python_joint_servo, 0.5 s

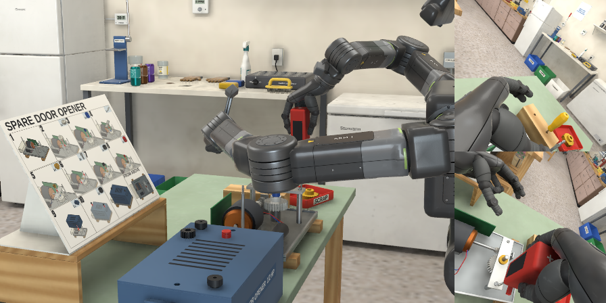R joints 126 60 -104 129 -103 85 -99, 415 -229 298, 1 2 -100, 98 -21 0, 36, tips 12 21 124, 24 71 125, 7 73 125, -11 43 56, -22 42 50. L joints 84 14 -82 69 120 -26 34, 569 -162 279, -32 -87 -37, -94 34 0, 83, tips 15 2 124, 24 -96 126, 6 -96 126, -10 -41 66, -21 -39 59. Torso joints 297. Base. Camera 11 1463 630, 33 -92 -22, -94 -34 0
right.servo_j([2.207, 1.039, -1.814, 2.246, -1.802, 1.477, -1.722])
right.gripper.move(0.036)
right.move_thumb(0.012, 0.021, 0.124)
right.move_index(0.024, 0.071, 0.125)
right.move_middle(0.007, 0.073, 0.125)
right.move_ring(-0.011, 0.043, 0.056)
right.move_little(-0.022, 0.042, 0.050)
left.servo_j([1.460, 0.243, -1.439, 1.200, 2.098, -0.445, 0.596])
left.gripper.move(0.083)
left.move_thumb(0.015, 0.002, 0.124)
left.move_index(0.024, -0.096, 0.126)
left.move_middle(0.006, -0.096, 0.126)
left.move_ring(-0.010, -0.041, 0.066)
left.move_little(-0.021, -0.039, 0.059)
torso.move(0.297)
base.move(0.000, 0.000, 0.000)

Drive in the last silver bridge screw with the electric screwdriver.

right.servo_j([2.201, 1.043, -1.820, 2.258, -1.814, 1.478, -1.704])
right.gripper.move(0.020)
right.move_thumb(0.022, 0.055, 0.112)
right.move_index(0.022, 0.054, 0.120)
right.move_middle(0.005, 0.053, 0.118)
right.move_ring(-0.010, 0.043, 0.056)
left.servo_j([1.462, 0.243, -1.441, 1.202, 2.097, -0.444, 0.599])
left.move_index(0.024, -0.095, 0.125)
left.move_middle(0.006, -0.096, 0.125)
left.move_ring(-0.010, -0.040, 0.065)
